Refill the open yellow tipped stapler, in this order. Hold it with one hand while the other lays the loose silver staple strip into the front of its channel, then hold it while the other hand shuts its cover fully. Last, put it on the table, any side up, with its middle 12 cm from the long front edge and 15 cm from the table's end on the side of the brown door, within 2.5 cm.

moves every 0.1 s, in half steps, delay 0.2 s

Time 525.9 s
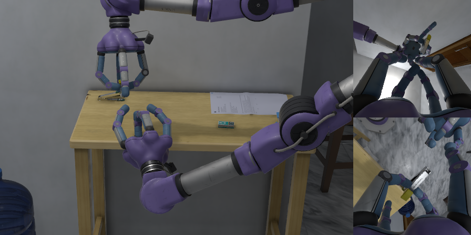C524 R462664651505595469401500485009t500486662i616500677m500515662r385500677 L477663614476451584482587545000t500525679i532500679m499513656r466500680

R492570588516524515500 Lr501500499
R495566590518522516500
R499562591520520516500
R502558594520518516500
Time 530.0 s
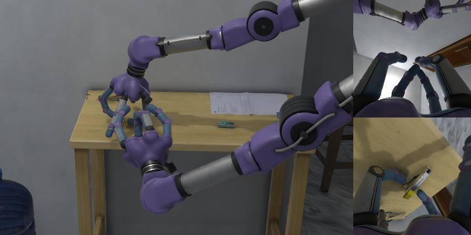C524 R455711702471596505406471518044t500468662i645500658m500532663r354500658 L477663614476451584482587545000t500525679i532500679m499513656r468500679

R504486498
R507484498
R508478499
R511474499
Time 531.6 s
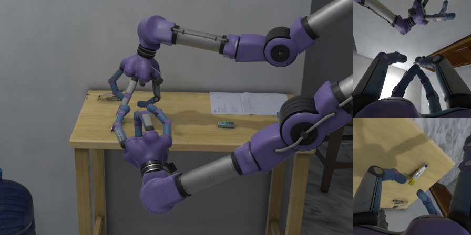C524 R463694701471596505406471518044t500468662i645500658m500532663r354500658 L477663614476451584482587545000t500525679i532500679m499513656r468500679

hold
hold
hold
hold
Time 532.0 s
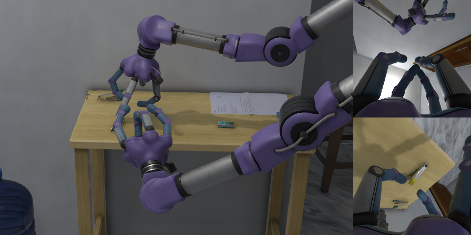C524 R463694701471596505406471518044t500468662i645500658m500532663r354500658 L477663614476451584482587545000t500525679i532500679m499513656r468500679

hold
hold
hold
hold
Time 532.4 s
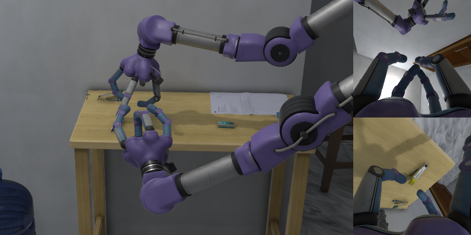C524 R463694701471596505406471518044t500468662i645500658m500532663r354500658 L477663614476451584482587545000t500525679i532500679m499513656r468500679

done
